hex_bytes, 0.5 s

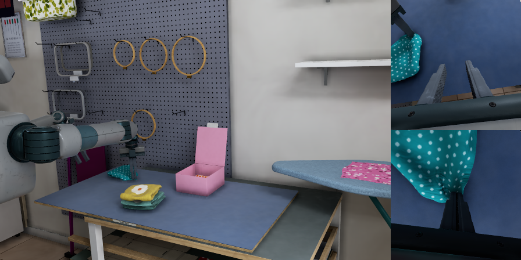R -353 632 1954, 0 100 0, 98 0 19, 2. L -601 517 1912, 49 82 -29, -51 0 -86, 42. Base. Camera 657, -1 20 98, 100 4 0

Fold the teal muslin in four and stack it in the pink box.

7FD80364B800800800FFF8FF808692800800800AC6800800800
